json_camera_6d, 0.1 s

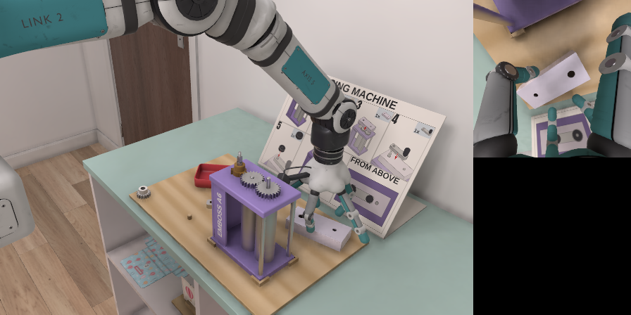R 187 129 943, 0 86 51, 57 -42 71, 78, tips 0 -47 146, 113 -37 129, 27 38 147, -27 38 146, -113 -37 129. Base. Camera 653, 1 -86 -52
{"arm": {"position": [0.187, 0.129, 0.943], "rotation": [-0.824, -0.287, 0.488, 0.566, -0.420, 0.709], "gripper": 0.078, "thumb": [0.000, -0.047, 0.146], "index": [0.113, -0.037, 0.129], "middle": [0.027, 0.038, 0.147], "ring": [-0.027, 0.038, 0.146], "little": [-0.113, -0.037, 0.129]}, "base": [0.000, 0.000, 0.000]}

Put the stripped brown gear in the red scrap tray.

{"arm": {"position": [0.187, 0.128, 0.942], "rotation": [-0.824, -0.287, 0.488, 0.566, -0.419, 0.710], "gripper": 0.077, "thumb": [0.000, -0.046, 0.146], "index": [0.113, -0.037, 0.129], "middle": [0.026, 0.036, 0.147], "ring": [-0.028, 0.038, 0.146], "little": [-0.113, -0.037, 0.129]}, "base": [0.000, 0.000, 0.000]}
